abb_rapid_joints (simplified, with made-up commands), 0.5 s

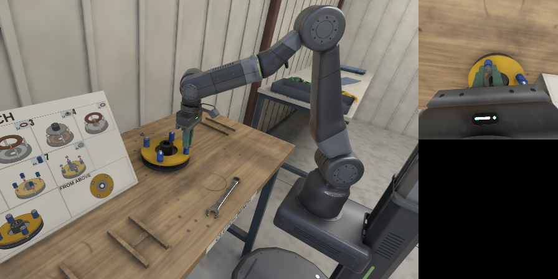R joints -32 35 82 0 64 19, 523 212 85, 0 0 -100, -22 97 0, 16. Torso joints 411. Base. Camera 71 816 536, 45 -75 -49, -81 -57 13
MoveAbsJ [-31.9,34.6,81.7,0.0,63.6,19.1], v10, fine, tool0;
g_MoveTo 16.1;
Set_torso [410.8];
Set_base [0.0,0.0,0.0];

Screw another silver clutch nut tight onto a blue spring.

MoveAbsJ [-32.0,34.8,81.6,-0.1,63.7,85.3], v10, fine, tool0;
g_MoveTo 0.1;
Set_base [0.1,0.0,0.0];
